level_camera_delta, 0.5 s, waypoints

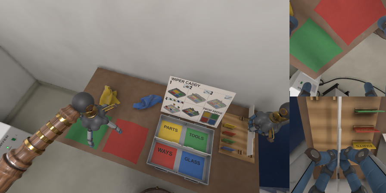R 680 939 283, 0 100 0, -44 0 90, 2, tips 0 -10 178, 12 2 178, 1 12 178, -10 0 177. L -236 812 261, -1 100 0, 95 0 -31, 195, tips 0 110 179, 110 0 179, 0 -110 179, -110 0 179. Base. Camera 1090, 0 88 48, 100 0 0

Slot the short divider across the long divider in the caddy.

R423497396500500500498t502528479i460493467m497461468r535504472 L500500500 B500500500
